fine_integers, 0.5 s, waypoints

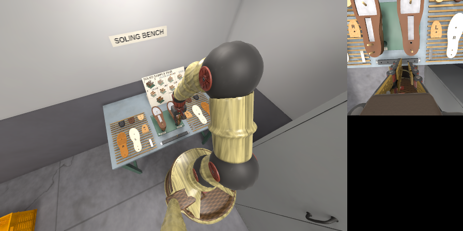R 415 -47 197, 0 -1 -100, -1 -100 1, 18. Base. Camera 38 163 955, 48 -22 -85, -41 -91 0
41507,-4705,19660,31351,-109,48,1802,0,0,0

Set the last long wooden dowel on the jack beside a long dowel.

37661,-2554,10052,31382,-109,-14,1800,18,-9,-4
